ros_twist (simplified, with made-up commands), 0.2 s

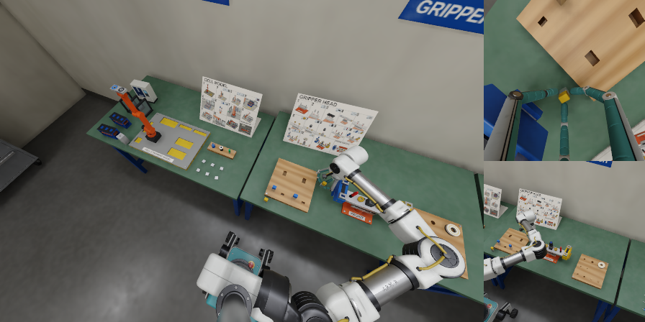R 618 -243 50, 0 0 -100, 96 29 0, 30, tips 0 -21 200, 18 10 200, -18 11 199. Base. Camera 115 18 971, 43 20 -88, 41 -91 -1

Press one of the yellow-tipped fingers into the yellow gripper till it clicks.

twist: {linear: {x: -0.002, y: 0.000, z: -0.051}, angular: {x: 0.00, y: 0.00, z: 0.00}}
gripper: {position: 0.030}
thumb: {thumb_x: 0.000, thumb_y: 0.000, thumb_z: 0.000}
index: {index_x: 0.000, index_y: 0.000, index_z: 0.000}
middle: {middle_x: 0.000, middle_y: 0.000, middle_z: 0.000}
cmd_vel: {linear: {x: 0.000, y: 0.000}, angular: {z: 0.00}}
